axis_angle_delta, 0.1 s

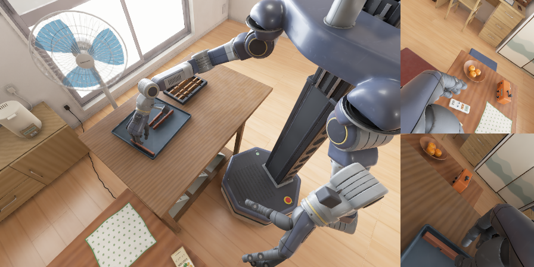R 607 -218 79, 8 -1 -100, 79 61 6, 5, tips 15 32 124, 16 61 126, 7 44 74, -10 40 66, -21 39 59. L 404 300 306, 67 -55 -50, -46 -84 31, 96, tips 15 12 123, 21 -106 124, 4 -106 125, -13 -107 122, -28 -104 102. Base. Camera 514 338 815, -17 -54 -82, -93 37 -5

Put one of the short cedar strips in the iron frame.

right position: 0.9 0.9 -1.6; rotation: 0.02 0.81 -0.59 5.1; gripper: 0.6; thumb: 0.0 -0.1 0.1; index: 0.0 0.0 0.0; middle: 0.0 0.0 -0.1; ring: 0.0 0.0 0.0; little: 0.1 0.0 -0.1
left position: 0.0 0.0 0.0; rotation: -0.16 -0.90 -0.41 0.1
base: 0.0 0.0 0.0
